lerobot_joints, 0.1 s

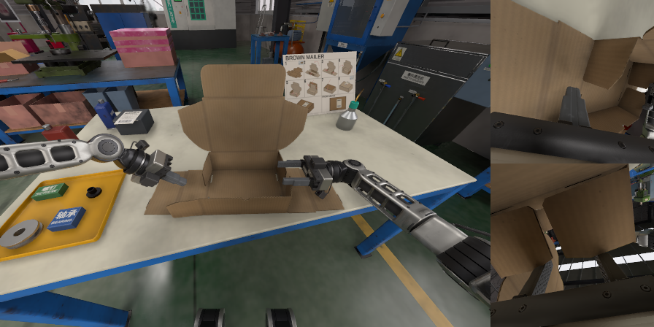R joints 35 39 -42 72 143 -74 87, 468 -118 93, -3 100 2, -100 -3 7, 67. L joints 90 63 -110 102 115 -40 28, 462 201 56, 20 -58 -79, 3 -80 60, 0. Torso joints 337. Base. Head 0 43. Camera 121 0 450, 73 0 -68, 0 -100 0
{"right_j1.pos": 34.9, "right_j2.pos": 38.6, "right_j3.pos": -42.0, "right_j4.pos": 71.8, "right_j5.pos": 143.4, "right_j6.pos": -74.5, "right_j7.pos": 86.6, "right_grip.pos": 61, "left_j1.pos": 89.8, "left_j2.pos": 63.4, "left_j3.pos": -109.9, "left_j4.pos": 102.3, "left_j5.pos": 115.0, "left_j6.pos": -40.4, "left_j7.pos": 27.9, "left_grip.pos": 0, "t1.pos": 336.7, "forward.pos": 0.0, "left.pos": 0.0, "turn_left.pos": 0.0, "pan.pos": -0.1, "tilt.pos": 42.9}

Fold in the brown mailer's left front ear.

{"right_j1.pos": 35.0, "right_j2.pos": 37.9, "right_j3.pos": -42.8, "right_j4.pos": 70.0, "right_j5.pos": 142.5, "right_j6.pos": -74.6, "right_j7.pos": 86.8, "right_grip.pos": 62, "left_j1.pos": 91.0, "left_j2.pos": 66.9, "left_j3.pos": -109.6, "left_j4.pos": 102.2, "left_j5.pos": 117.2, "left_j6.pos": -52.0, "left_j7.pos": 23.7, "left_grip.pos": 1, "t1.pos": 335.8, "forward.pos": 0.1, "left.pos": 0.1, "turn_left.pos": 0.0, "pan.pos": 0.1, "tilt.pos": 42.8}
